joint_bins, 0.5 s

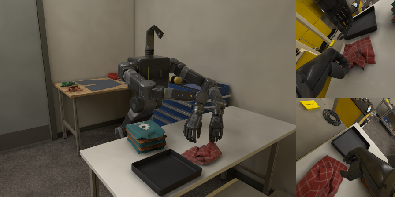R joints 79 11 -83 53 55 -98 118, 609 -134 932, -2 20 -98, 23 -95 -20, 30, tips 15 24 125, 21 69 126, 4 69 125, -13 69 122, -28 72 109. L joints 68 22 -80 65 85 -40 -23, 595 26 876, 7 -10 -99, -54 83 -13, 0, tips 16 -43 121, 21 -56 125, 4 -56 124, -12 -53 121, -28 -55 109. Torso joints 343. Base. Camera 1322 -999 1482, -77 57 -29, 60 80 2

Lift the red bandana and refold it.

132 160 127 192 119 131 121 80 128 128 128 128 128 128 128 128 128 128 129 128 128 128 128 137 145 126 157 117 132 159 0 128 128 128 128 128 128 128 128 128 128 128 128 128 128 128 128 128 128 128
